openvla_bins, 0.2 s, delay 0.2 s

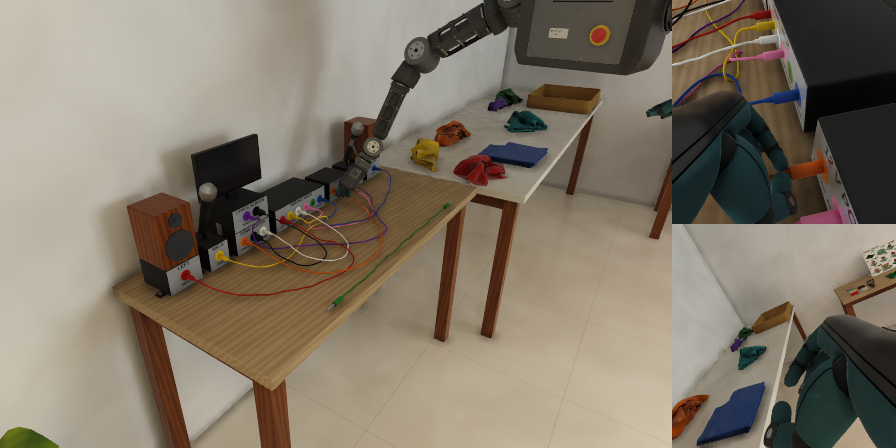R 1016 -365 1459, -51 6 86, 76 -43 48, 9, tips 18 30 106, 18 64 108, 7 43 75, -10 40 66. L 19 -113 1724, -28 60 74, 48 -58 66, 0, tips 16 -36 106, 19 -53 108, 7 -45 63, -10 -43 56. Base. Camera 726, -1 -89 -46

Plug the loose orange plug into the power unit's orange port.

128 128 128 128 128 128 24 128 128 128 128 128 128 128 128 128 128 128 128 132 133 124 128 128 128 0 128 128 128 128 128 128 128 128 128 128 128 128 128 128 128
